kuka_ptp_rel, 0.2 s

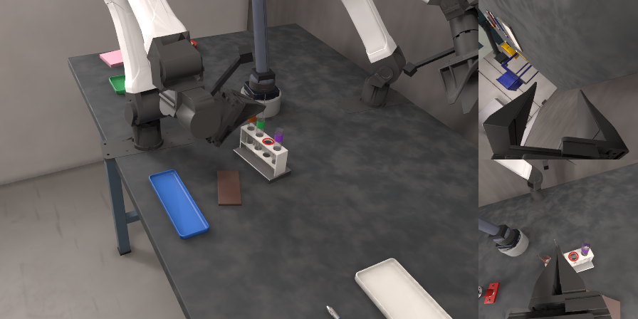R joints 11 -23 147 49 31 100, 202 -101 138, -10 85 -51, 99 10 -3, 0. L joints -39 -39 145 34 46 -2, 287 333 117, 79 -25 -56, -9 85 -52, 75. Camera 903 -455 614, -72 33 -61, 37 93 5

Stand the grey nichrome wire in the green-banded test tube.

R: PTP_REL {A1 0.00, A2 1.06, A3 1.31, A4 -1.71, A5 0.01, A6 0.00}
